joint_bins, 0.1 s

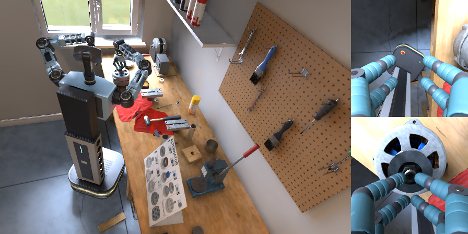R joints 110 12 -96 77 108 -92 166, 489 -2 162, 3 0 -100, -21 -98 -1, 11, tips 19 -12 129, 19 15 129, -19 9 129, -19 -7 128. L joints 114 51 -88 114 -69 103 6, 396 181 201, 2 2 -100, 51 -86 0, 36, tips 19 26 131, 19 -26 131, -19 -26 131, -19 25 131. Torso joints 674. Base. Camera -920 -617 1281, 69 3 -72, 24 -95 19

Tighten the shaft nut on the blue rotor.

129 128 129 128 129 127 128 1 128 128 128 128 128 127 128 128 127 128 128 128 128 128 128 128 128 128 128 82 128 128 128 128 128 128 128 128 128 128 128 128 128 128 128 128
